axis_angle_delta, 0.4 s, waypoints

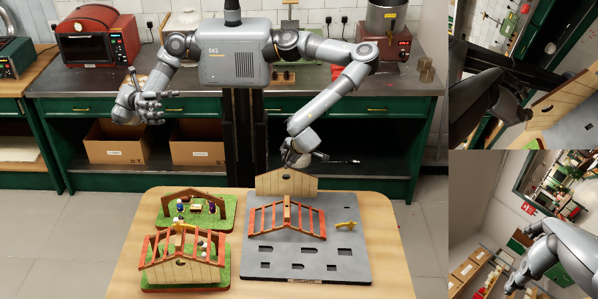R 614 -105 603, 12 98 17, 98 -15 13, 96, tips 17 -13 122, 29 106 123, 6 107 125, -18 107 121. L 358 227 195, -1 -41 -91, 100 5 -4, 23, tips 17 -27 124, 25 -67 125, 6 -66 125, -13 -40 66. Base. Camera 1660 284 1251, -78 -18 -60, -17 98 -7

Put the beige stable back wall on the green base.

right position: 0.0 0.0 0.0
left position: 0.0 -0.1 -3.5; rotation: 0.38 -0.46 0.80 0.7; gripper: 2.3; thumb: 0.0 0.0 0.0; index: 0.0 0.1 0.0; middle: 0.0 0.0 0.0; ring: 0.0 0.0 0.0
base: 0.0 0.0 0.0
